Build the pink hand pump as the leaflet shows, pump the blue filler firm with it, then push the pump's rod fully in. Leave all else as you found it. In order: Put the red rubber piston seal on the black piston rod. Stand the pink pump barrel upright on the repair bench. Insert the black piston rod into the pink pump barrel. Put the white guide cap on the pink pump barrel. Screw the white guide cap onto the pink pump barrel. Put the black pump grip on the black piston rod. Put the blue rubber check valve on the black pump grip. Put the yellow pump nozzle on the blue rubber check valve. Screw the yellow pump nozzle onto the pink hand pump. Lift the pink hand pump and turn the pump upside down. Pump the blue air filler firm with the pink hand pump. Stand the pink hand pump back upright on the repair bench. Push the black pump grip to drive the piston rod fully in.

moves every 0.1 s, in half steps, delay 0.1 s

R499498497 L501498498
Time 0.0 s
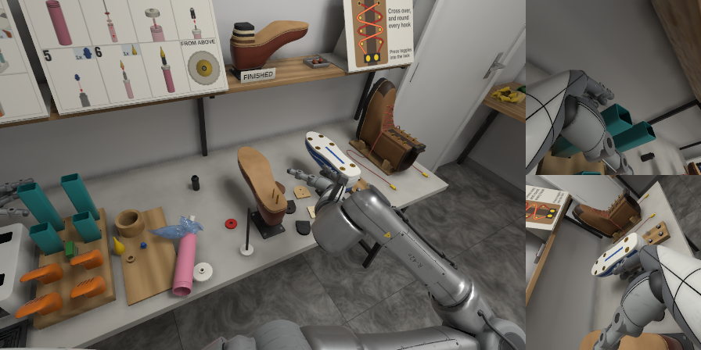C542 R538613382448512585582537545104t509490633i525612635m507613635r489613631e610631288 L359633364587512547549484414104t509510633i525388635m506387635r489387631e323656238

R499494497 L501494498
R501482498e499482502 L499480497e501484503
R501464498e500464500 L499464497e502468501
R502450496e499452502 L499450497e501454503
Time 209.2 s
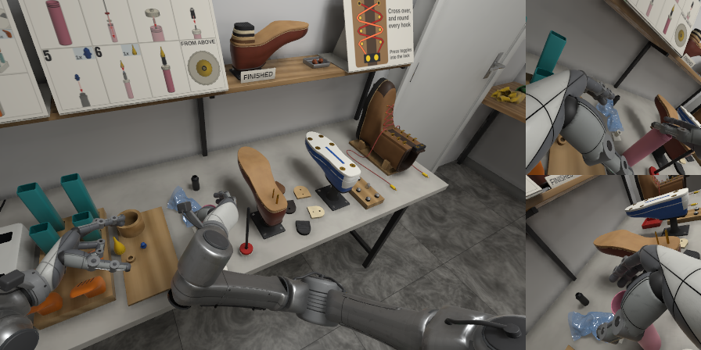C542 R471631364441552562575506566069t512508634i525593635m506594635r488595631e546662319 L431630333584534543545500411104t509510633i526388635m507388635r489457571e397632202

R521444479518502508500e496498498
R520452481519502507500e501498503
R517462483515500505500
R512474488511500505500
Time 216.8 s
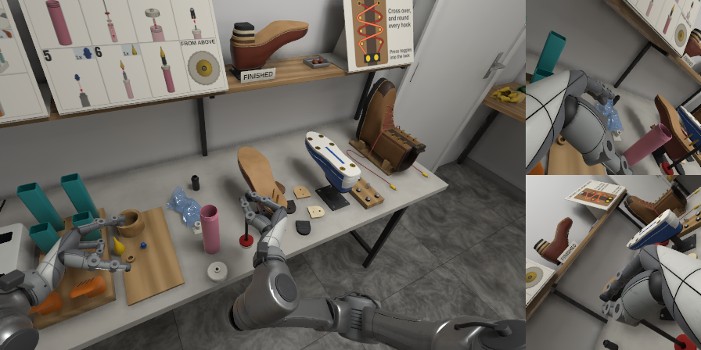C542 R498616358432503573573502568001t517539634i525556636m507557635r489546560e573675314 L431630333584534543545500411104t509510633i526388635m507388635r489457571e397632202

R476388509506462496500t502522492e473446567
R468392516511462492500t502522492e481440573
R456406519511466492500t502522491e480440566
R445426519506470496500t502522491e476446551
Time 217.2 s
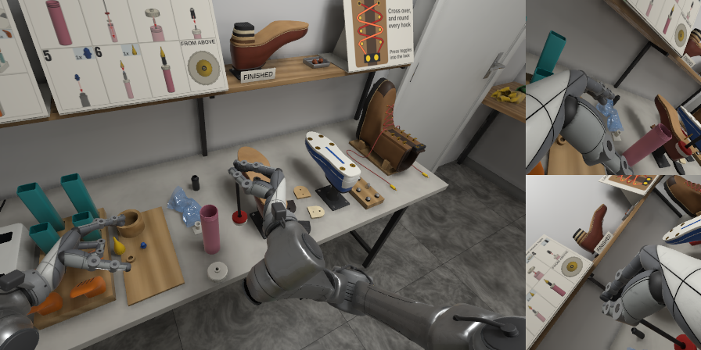C542 R491593360415504553552496585001t517539634i525556636m507557635r489547560e567665327 L431630333584534543545500411104t509510633i526388635m507388635r489457571e397632202

R437454512500476500500t502522491e474456536
R439476507494484504500t502522492e481458535
R453492502493492506500t502522492e485470522
R471500502494496504500t502522492
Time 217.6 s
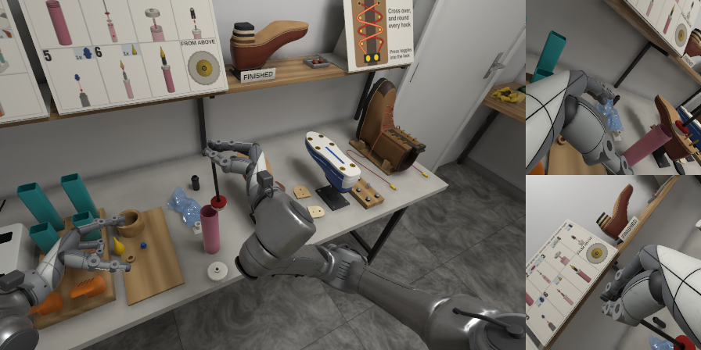C542 R477585362408504539539498592001t517539634i525556636m507557635r489547560e561653337 L431630333584534543545500411104t509510633i526388635m507388635r489457571e397632201

R487504500t501522492
Rt501522491m499491496
Rt501522491
R503500499t501522491
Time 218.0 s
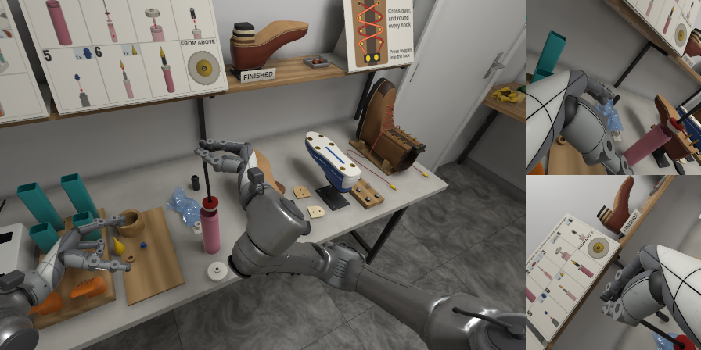C542 R475585362408504538538500592001t517539634i525556636m507557635r489547560e560653337 L431630333584534543545500411104t509510633i526388635m507388635r489457571e397632201

Rt501522491
Rt501522492
R503500499499500502500t501522492
R504502500t501522492
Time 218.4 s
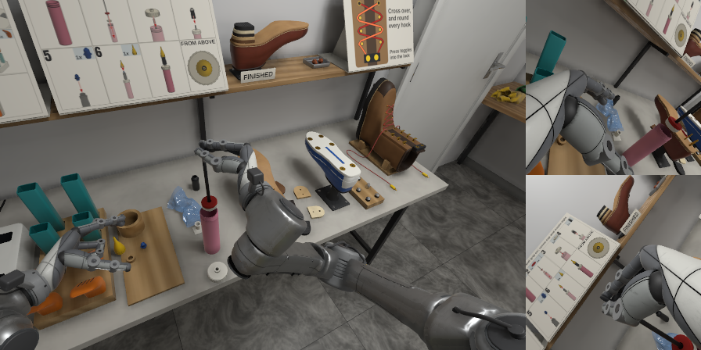C542 R474586362408504538538500592001t517539634i525556636m507557635r489547560e560653337 L431630333584534543545500411104t509510633i526388635m507388635r489457571e397632201

R504510500498500504500t501522491i498488495
R504516500t501522491
R505522498496500503500t501522491
R505522498t501522492i497489496
